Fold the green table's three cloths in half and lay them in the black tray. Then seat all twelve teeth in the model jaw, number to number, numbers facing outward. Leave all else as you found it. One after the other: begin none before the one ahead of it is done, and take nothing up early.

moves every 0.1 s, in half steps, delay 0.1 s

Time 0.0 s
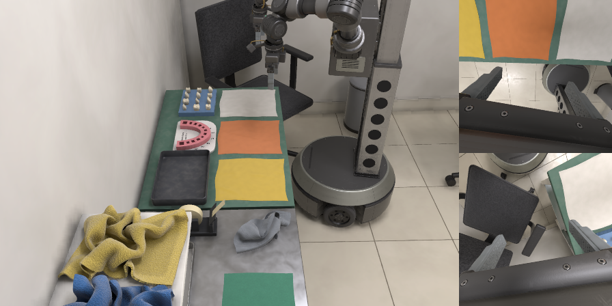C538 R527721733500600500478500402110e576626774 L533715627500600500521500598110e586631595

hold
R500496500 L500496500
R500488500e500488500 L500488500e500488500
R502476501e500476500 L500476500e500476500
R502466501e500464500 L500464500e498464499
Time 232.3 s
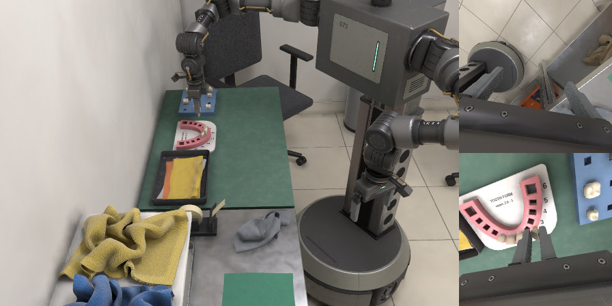C538 R459748629500600500518500598014e484654678 L591737473500600500411500455108e633642438

R512500479500538500500
R511502481500538500500
R510506485500536500500
R507508486500536500500
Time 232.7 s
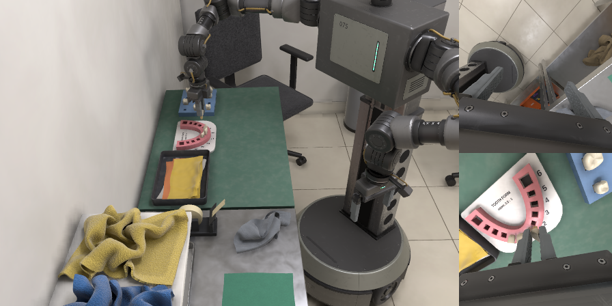C538 R461748625500600500544500590014e483655675 L591737473500600500411500455108e633642438

R505512489500538500500
R503514495500538500500
R503518499500538500500
R500518500500536500500
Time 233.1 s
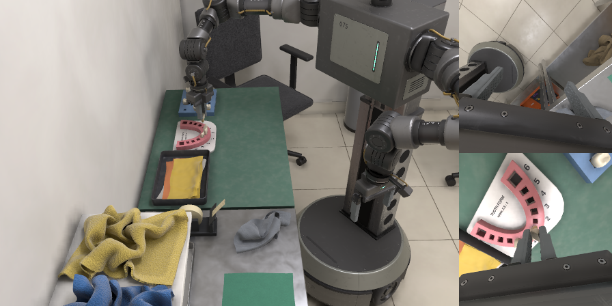C538 R462751623500600500568500574014e482657674 L591737473500600500411500455108e633642438

R500518500500532500500
R500514500499524502500
R500510500499514502500
R500508500
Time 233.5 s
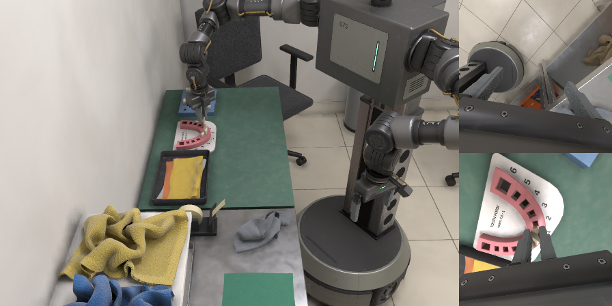C538 R462755623500600500580500560014e483659674 L591737473500600500411500455108e633642438

hold
hold
hold
R502504501501500498500
R501508503501502498500
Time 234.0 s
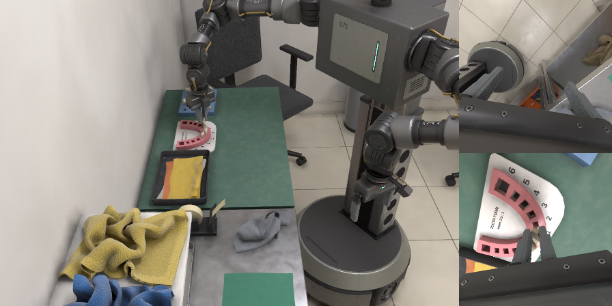C538 R462755623500600500580500560014e482660674 L591737473500600500411500455108e633642438

R499510502
R499508502
hold
R500502500
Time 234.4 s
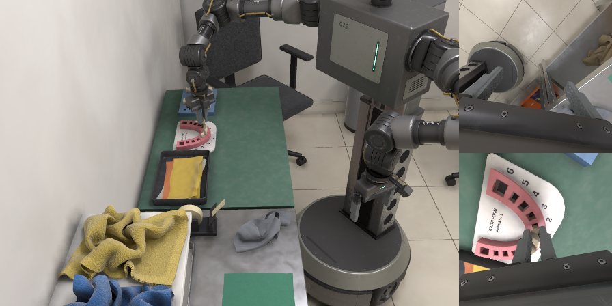C538 R462757624500600500581499559014e482661673 L591737473500600500411500455108e633642438

hold
hold
hold
R502504501e497494496
R502506501
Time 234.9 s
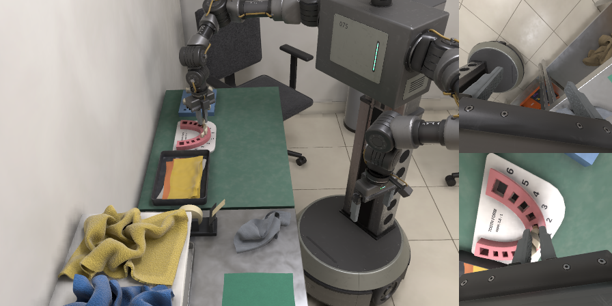C538 R462757624500600500581499559014e482660673 L591737473500600500411500455108e633642438

R500508500
R500508500
R500510500
R500510500
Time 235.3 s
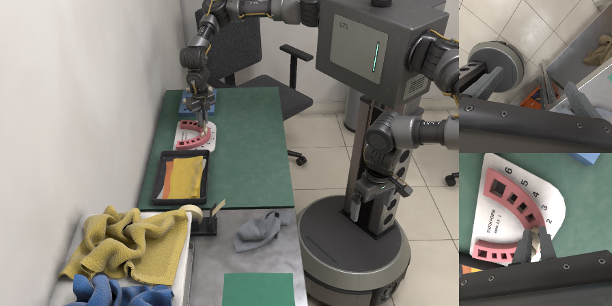C538 R462759624500600500581500559014e482661672 L591737473500600500411500455108e633642438

R500510500
R500508500
R502508501
R502510501
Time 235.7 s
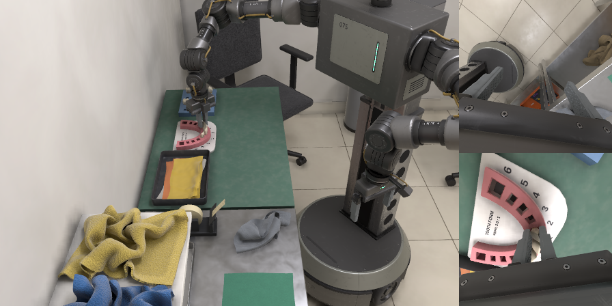C538 R462761624500600500581499559014e482662672 L591737473500600500411500455108e633642438

R500510500
R500510500
R500500500
hold
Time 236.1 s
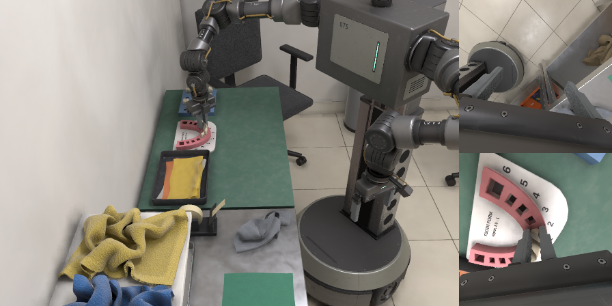C538 R462762624500600500581500559014e482662672 L591737473500600500411500455108e633642438

hold
hold
hold
hold
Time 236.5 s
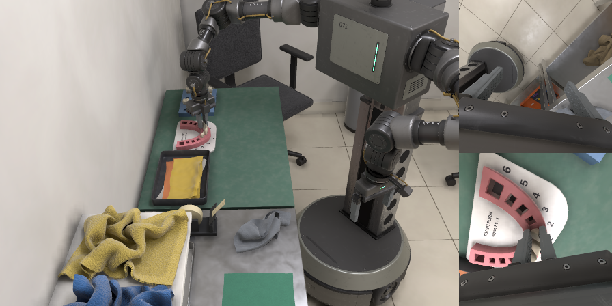C538 R462762624500600500581500559014e482662672 L591737473500600500411500455108e633642438

R500500500500500500510
R500498500
R500492500
R501486498
